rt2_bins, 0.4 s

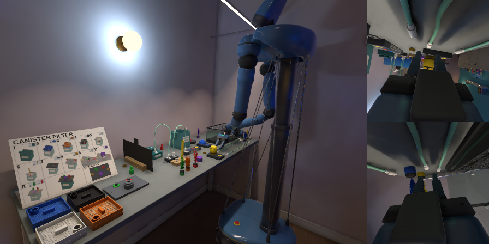R 309 -357 846, 1 -79 -61, 100 1 0, 24. L 306 112 846, 0 79 -62, -100 -1 0, 36. Base. Camera -373 1388 1294, 63 -76 -17, -76 -64 3

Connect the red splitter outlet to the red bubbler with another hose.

0 128 129 111 128 128 128 189 129 128 112 128 128 126 157 128 128 128
